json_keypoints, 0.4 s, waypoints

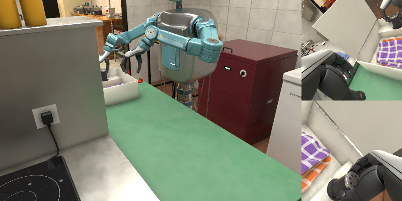R 532 -192 114, 0 0 -100, 99 15 0, 33, tips 15 21 124, 21 70 126, 4 69 126. L 498 174 218, 6 -4 -100, -85 53 -7, 45, tips 15 -17 125, 21 -77 126, 4 -76 125. Base. Camera 998 1223 601, -45 -78 -44, -86 51 -3
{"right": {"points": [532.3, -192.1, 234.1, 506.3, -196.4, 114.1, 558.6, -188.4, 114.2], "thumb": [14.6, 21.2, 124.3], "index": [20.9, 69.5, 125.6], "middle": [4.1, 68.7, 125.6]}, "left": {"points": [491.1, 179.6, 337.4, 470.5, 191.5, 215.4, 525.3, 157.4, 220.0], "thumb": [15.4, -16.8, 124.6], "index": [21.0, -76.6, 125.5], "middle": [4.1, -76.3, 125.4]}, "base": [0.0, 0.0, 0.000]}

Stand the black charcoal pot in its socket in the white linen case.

{"right": {"points": [532.3, -192.1, 229.1, 513.5, -195.2, 109.1, 551.4, -189.4, 109.1], "thumb": [16.6, 35.2, 121.3], "index": [20.6, 60.0, 123.4], "middle": [4.3, 64.5, 124.4]}, "left": {"points": [491.0, 179.6, 337.4, 470.4, 191.6, 215.4, 525.4, 157.4, 220.0], "thumb": [15.5, -16.9, 125.0], "middle": [4.3, -76.6, 125.5]}, "base": [0.0, 0.1, 0.000]}
